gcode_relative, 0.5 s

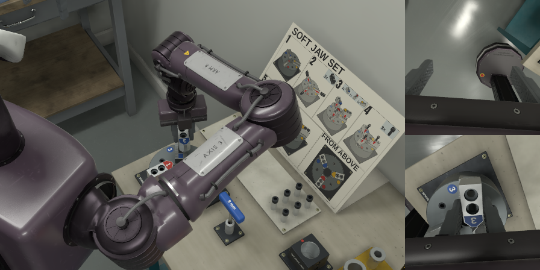R 469 -66 998, 1 0 -100, 66 -75 1, 28. L 495 347 1214, 0 0 -100, 0 -100 0, 110. Base. Camera -191 -500 1973, 55 31 -78, 51 -86 1

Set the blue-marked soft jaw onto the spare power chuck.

T1 G91 G1 X-8.4 Y2.1 Z-0.6 A0.2 B0.3 C-6.5 S0.0
T2 G91 G1 X0.3 Y0.2 Z-0.2
